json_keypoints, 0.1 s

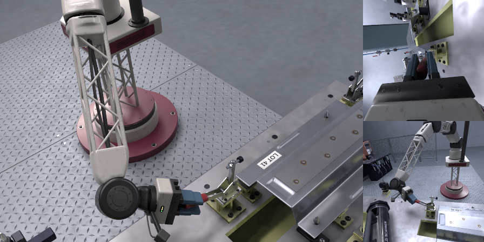R 397 1072 744, -80 50 -33, 39 1 -92, 19. Camera 755 1534 1550, -44 -59 -68, -77 64 -7
{"arm": {"points": [493.1, 1011.8, 784.2, 389.6, 1071.5, 761.8, 404.6, 1071.8, 726.3]}}

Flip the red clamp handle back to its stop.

{"arm": {"points": [492.9, 1012.1, 783.3, 381.6, 1071.5, 778.6, 412.4, 1071.8, 706.5]}}
